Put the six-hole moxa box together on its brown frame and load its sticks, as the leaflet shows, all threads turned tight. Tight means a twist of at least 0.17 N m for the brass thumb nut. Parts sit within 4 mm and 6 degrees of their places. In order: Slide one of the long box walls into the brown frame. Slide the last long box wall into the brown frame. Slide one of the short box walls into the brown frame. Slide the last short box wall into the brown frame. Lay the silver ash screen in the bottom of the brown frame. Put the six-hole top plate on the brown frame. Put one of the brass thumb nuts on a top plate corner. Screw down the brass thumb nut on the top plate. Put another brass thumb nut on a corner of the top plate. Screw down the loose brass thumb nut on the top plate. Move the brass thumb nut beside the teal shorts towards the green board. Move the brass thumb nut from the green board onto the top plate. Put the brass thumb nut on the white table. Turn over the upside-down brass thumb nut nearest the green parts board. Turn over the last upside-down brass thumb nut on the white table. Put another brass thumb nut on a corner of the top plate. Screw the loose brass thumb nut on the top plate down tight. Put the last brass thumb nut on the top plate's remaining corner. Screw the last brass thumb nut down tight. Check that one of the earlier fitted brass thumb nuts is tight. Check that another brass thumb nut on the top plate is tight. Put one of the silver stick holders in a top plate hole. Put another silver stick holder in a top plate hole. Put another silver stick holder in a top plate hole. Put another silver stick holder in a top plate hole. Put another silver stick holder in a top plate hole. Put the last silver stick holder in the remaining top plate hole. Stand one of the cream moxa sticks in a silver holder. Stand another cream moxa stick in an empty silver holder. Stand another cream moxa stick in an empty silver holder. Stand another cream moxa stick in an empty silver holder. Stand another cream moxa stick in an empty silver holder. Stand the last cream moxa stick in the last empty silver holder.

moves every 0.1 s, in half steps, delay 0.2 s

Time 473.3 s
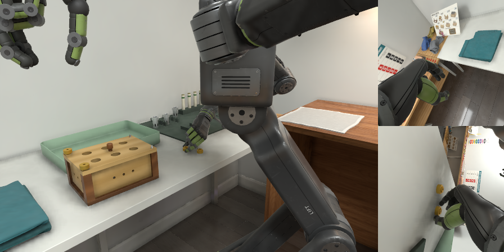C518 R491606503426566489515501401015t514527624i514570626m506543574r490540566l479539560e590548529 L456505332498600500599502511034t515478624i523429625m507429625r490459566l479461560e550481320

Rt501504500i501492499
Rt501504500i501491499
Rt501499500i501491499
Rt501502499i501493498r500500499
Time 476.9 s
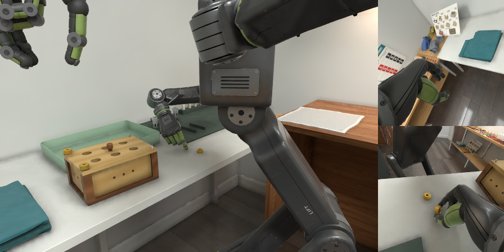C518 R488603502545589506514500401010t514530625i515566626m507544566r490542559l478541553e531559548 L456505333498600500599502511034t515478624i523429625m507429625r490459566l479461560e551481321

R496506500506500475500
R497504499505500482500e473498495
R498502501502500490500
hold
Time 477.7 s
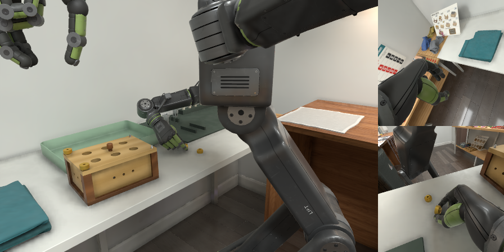C518 R488604502565576510514501401010t515530624i515566626m507544566r490542559l479540554e519558546 L456505333498600500599502511034t515478624i523429625m507429625r490459566l479461560e551481321

hold
R503500501
hold
hold
R498500501
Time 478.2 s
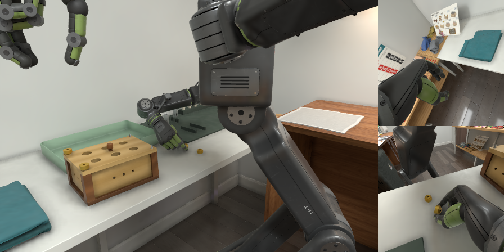C518 R488605502565576510514501401010t515530624i515566626m507544566r490542559l479540554e519558546 L455505333498600500599502511034t515478624i523429625m507429625r490459566l479461560e551481321

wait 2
R501502502e498494505
R501504502t500503499i500497499e496492506
Rt500499500i500499500e497496504
Rt500498500i500502500
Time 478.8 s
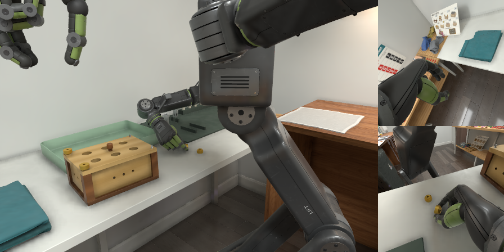C518 R488605502565576510514501401010t515530624i515566626m507544566r490542559l479540554e519557547 L455505333498600500599502511034t515478624i523429625m507429625r490459566l479461560e551481321

Rt500496500i500504500
Rt500492500i500509499m500500502r500500502l500500501
Rt500494500i500506499r500500503l500500502
Ri500503500m500500502r500501503
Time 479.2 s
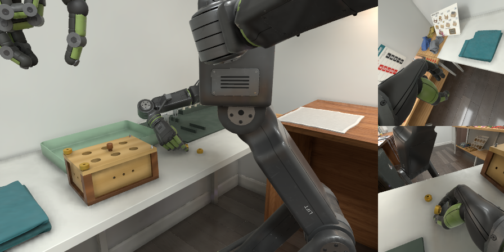C518 R488605502565576510514501401015t515527624i515569626m507544567r490542559l479540554e518557547 L456505333498600500599502511034t515478624i523429625m507429625r490459566l479461560e551481321

Ri500499500m500499505r500500502l500500502
R500498500499502503500r500500502
R501498502498500510500m500500504r500500502l500500502e510488515
R504496503496500520500r500500502
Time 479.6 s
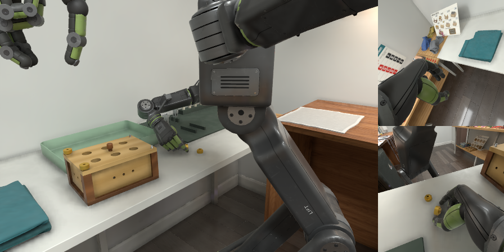C518 R488605502565576510514501401022t515522624i515573626m507544570r490542562l478540556e518557547 L456505333498600500599502511034t515478624i523429625m507429625r490459566l479461560e551481321

R505496502494500528500
R507496501494500532500r500499501l500500501
R507496501494500534500
R508496503494500534500r500499501
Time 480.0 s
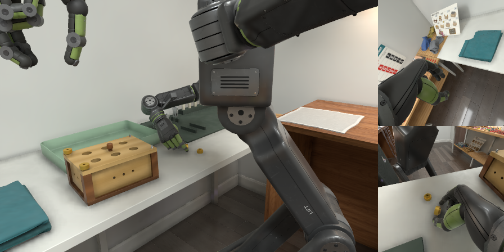C518 R489605502554584508514500401022t515522624i515573625m507544574r490542565l478540558e523554551 L455505333498600500599502511034t515478624i523429625m507429625r490459566l479461560e551481321

R506496504494500534500r500499501l501499501
R505496502494500534500
R507498501494500532500
R507498501494500532500
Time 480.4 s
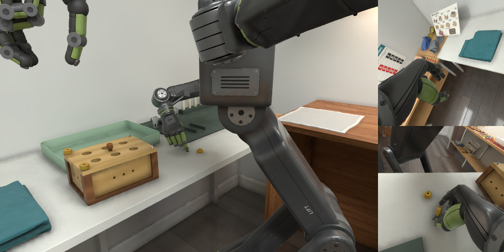C518 R489605502530595504514500401022t515522624i515573625m507544574r490541566l478540559e533549557 L456505333498600500599502511034t515478624i523429625m507429625r490459566l479461560e551481321

R506500504494500534500
R508500503494500534500
R507500501494500534500
R505500502494500534500
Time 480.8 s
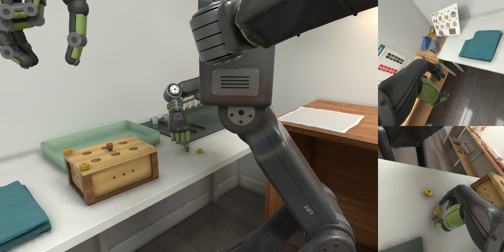C518 R490604502501600500514500401022t515522624i515573625m507544574r490540566l479539560e546539562 L456505333498600500599502511034t515478624i523429625m507429625r490459566l479461560e551481321

R505500502494500534500
R507500501494500534500
R507500501494500534500
R505502502494500532500
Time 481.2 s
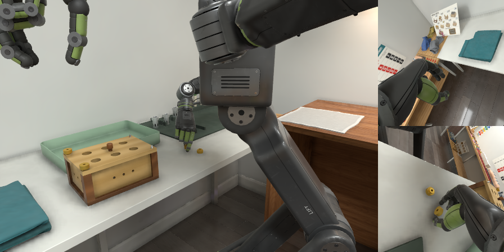C518 R490604502479598497514500401022t515522624i515573625m507544574r490540566l479539560e552531565 L456505333498600500599502511034t515478624i523429625m507429625r490459566l479461560e551481321

R504502500494500532500
R504502500494500534500
R504502500494500534500
R503504501494500534500
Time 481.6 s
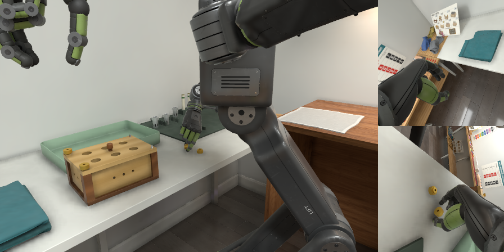C518 R491604502455589493514500401022t515522624i515573625m507544574r490540566l479539560e556521568 L456505333498600500599502511034t515478624i523429625m507429625r490459566l479461560e551481321

R503506501495498536500e566526470
R503506501497498530500
R505504502498500523500e583542446
R502502504498500514500
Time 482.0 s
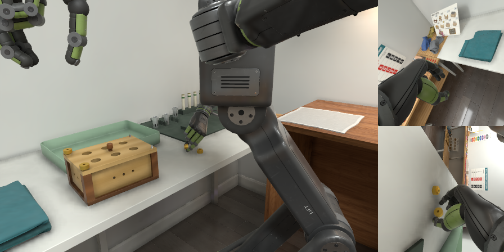C518 R491605502434574490514500401022t515522624i515573625m507544574r490540566l479539560e564520565 L456505333498600500599502511034t515478624i523429625m507429625r490459566l479461560e551481321

hold
R498500501501500502500
hold
hold
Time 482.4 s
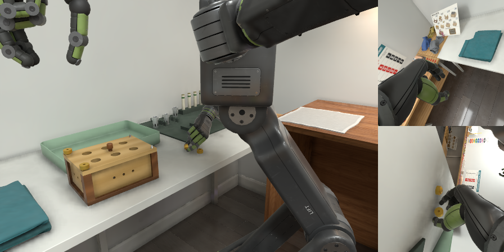C518 R492605503426566490514501401022t515522624i515573625m507544574r490540566l479539560e576526557 L456505333498600500599502511034t515478624i523429625m507429625r490459566l479461560e551481320

R496498502
R495498504t500505500i500495500e509508491
Re509508491
R497500504i500495500
